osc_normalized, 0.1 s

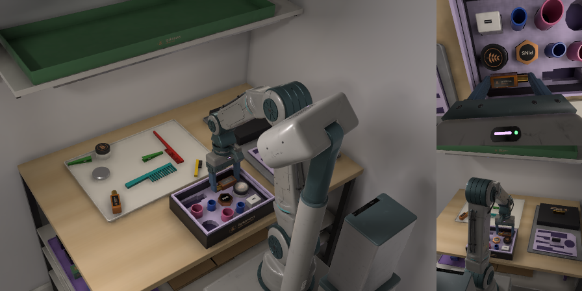R 408 -46 41, -15 0 -99, 1 100 0, 83. Base. Camera -473 721 1145, 60 -49 -63, -61 -79 4

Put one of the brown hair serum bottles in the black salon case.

[0.000, 0.000, 0.000, 0.000, 0.000, 0.000, -0.78, 0.000, 0.000, 0.000]
